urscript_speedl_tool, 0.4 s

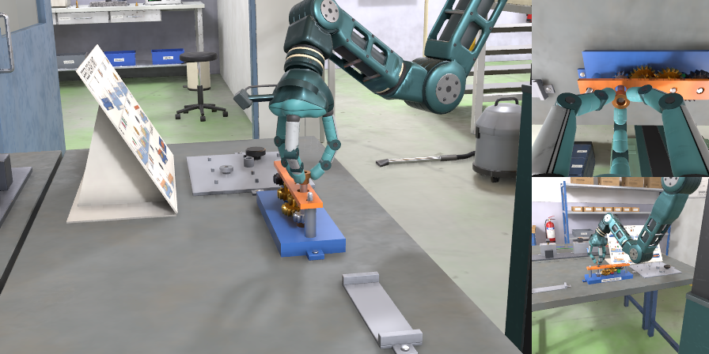R 51 317 1120, 1 100 -1, 37 0 93, 18, tips 0 -16 152, 16 9 151, -15 9 151. Camera 429, -1 28 96, 100 2 0

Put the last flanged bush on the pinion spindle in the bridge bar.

speedl(in_tool([0.000, 0.000, 0.034, 0.00, 0.00, 0.00]), a=5)
rq_move(249)
set_thumb([0.000, 0.000, 0.000])
set_index([0.000, 0.000, 0.000])
set_middle([0.000, 0.000, 0.000])
